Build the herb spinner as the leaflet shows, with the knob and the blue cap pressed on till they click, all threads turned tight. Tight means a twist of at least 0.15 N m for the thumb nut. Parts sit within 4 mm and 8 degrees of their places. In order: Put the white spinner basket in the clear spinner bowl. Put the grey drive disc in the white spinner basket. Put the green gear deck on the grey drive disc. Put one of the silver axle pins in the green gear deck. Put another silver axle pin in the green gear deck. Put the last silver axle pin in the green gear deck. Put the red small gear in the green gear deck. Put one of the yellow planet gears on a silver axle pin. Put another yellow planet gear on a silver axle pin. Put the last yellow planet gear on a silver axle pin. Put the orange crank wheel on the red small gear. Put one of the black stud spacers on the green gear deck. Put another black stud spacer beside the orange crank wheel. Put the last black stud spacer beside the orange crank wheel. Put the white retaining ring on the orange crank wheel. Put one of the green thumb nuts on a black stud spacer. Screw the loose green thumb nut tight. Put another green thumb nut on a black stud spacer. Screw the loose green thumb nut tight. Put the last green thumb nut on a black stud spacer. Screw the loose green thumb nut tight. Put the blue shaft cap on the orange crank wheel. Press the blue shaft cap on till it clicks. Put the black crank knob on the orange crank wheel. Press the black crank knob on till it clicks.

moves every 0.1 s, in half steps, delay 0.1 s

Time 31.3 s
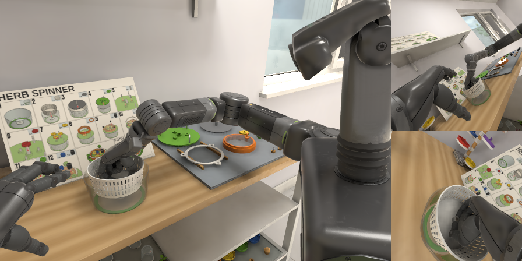C524 R447609397500600500400500507005t520532607i518560608m506545562r490543556l478542551e531569448 L442572330512564576490577437096t515512623i521394624m504394625r487393622l472396602e482559221

R502510500
hold
hold
hold
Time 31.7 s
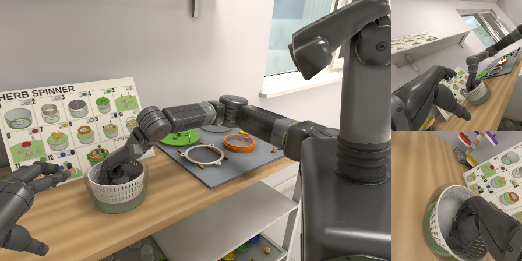C524 R447611397500600500400500507005t520532607i518560608m506545562r490543556l478542551e531570448 L442572330512564576490577437096t515512623i521394624m504394625r487393622l472396602e482559221

R502500500t499509496
R502504500
R502508500e500498500
R502508502
R502508502
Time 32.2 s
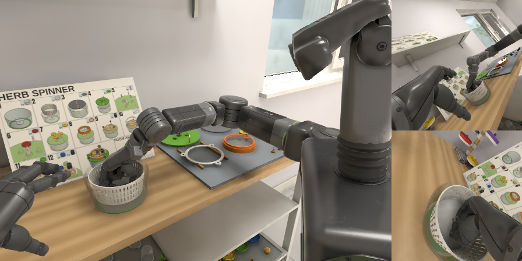C524 R447613397500600500400500507005t519532607i518560608m506545562r490543556l478542551e531570448 L442572330512564576490577437096t515512623i521394624m504394625r487393622l472396602e482559221

R502508500
R502508500
R502508500
R502506502
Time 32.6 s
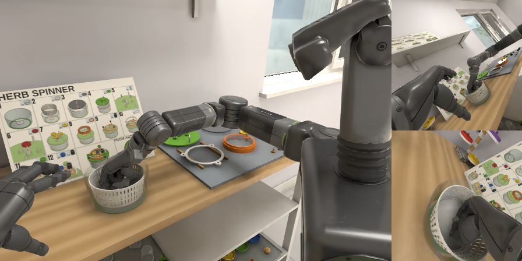C524 R447615397500600500400500507005t519532607i518560608m506545562r490543556l478542551e531571448 L442572330512564576490577437096t515512623i521394624m504394625r487393622l472396602e482559221

hold
R502498502
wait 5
R502496500t500505498i502493496
Rt500501500i500499500
